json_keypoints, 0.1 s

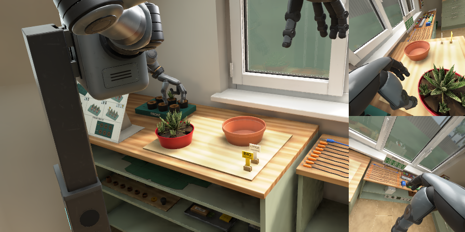R 382 -449 1361, 0 0 -100, 100 0 0, 96, tips 17 -13 122, 29 106 123, 6 107 125, -18 107 121. L 414 369 968, -13 -27 -95, -91 42 0, 54, tips 17 -11 123, 27 -82 125, 6 -82 125, -13 -40 66. Base. Camera -189 -998 1520, 37 84 -39, 89 -44 -10
{"right": {"points": [382.2, -448.8, 1480.8, 324.5, -449.0, 1360.6, 440.5, -448.5, 1360.9], "thumb": [16.8, -12.7, 121.9], "index": [29.1, 106.0, 123.5], "middle": [5.6, 107.0, 124.6], "ring": [-18.0, 106.8, 121.1]}, "left": {"points": [429.3, 401.9, 1082.6, 380.0, 384.8, 968.3, 447.5, 353.6, 968.1], "thumb": [16.7, -11.1, 123.4], "index": [26.8, -82.1, 124.6], "middle": [5.6, -81.8, 124.9], "ring": [-13.1, -39.9, 66.1]}, "base": [0.0, 0.0, 0.000]}

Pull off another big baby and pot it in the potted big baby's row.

{"right": {"points": [382.1, -448.5, 1480.9, 324.5, -448.7, 1360.7, 440.5, -448.2, 1361.1], "index": [29.1, 105.9, 123.5]}, "left": {"points": [423.4, 395.3, 1071.5, 371.0, 375.5, 959.1, 437.5, 342.2, 958.5], "thumb": [16.7, -10.7, 123.4], "index": [26.6, -82.9, 124.5], "ring": [-13.2, -39.9, 65.9]}, "base": [0.0, 0.1, 0.000]}
